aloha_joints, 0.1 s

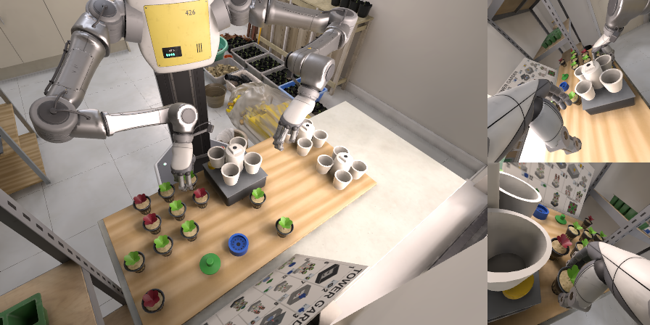R joints 64 43 -94 128 30 -100 131, 530 -117 55, 0 1 -100, 89 -46 0, 40, tips 14 21 134, 26 77 135, 7 77 135, -11 44 69. L joints 55 72 -55 124 80 -53 6, 587 212 201, 1 0 -100, -54 84 0, 68, tips 12 -8 134, 26 -93 135, 7 -93 136, -11 -43 71. Torso joints 698. Camera 1094 -166 795, -59 27 -76, 38 92 3
[0.963, 1.257, -0.955, 2.162, 1.403, -0.923, 0.106, 0.66, 0.012, -0.008, 0.134, 0.026, -0.093, 0.135, 0.007, -0.093, 0.136, -0.011, -0.043, 0.071, 1.114, 0.759, -1.632, 2.238, 0.528, -1.745, 2.286, 0.39, 0.014, 0.021, 0.134, 0.026, 0.077, 0.135, 0.007, 0.077, 0.135, -0.011, 0.044, 0.069, 0.698]

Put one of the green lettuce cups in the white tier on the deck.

[0.916, 1.315, -0.937, 2.089, 1.511, -0.886, -0.061, 0.67, 0.011, -0.008, 0.134, 0.026, -0.093, 0.135, 0.007, -0.093, 0.136, -0.011, -0.044, 0.071, 1.122, 0.764, -1.621, 2.252, 0.542, -1.756, 2.283, 0.24, 0.014, 0.031, 0.132, 0.025, 0.070, 0.134, 0.007, 0.072, 0.134, -0.011, 0.044, 0.066, 0.698]
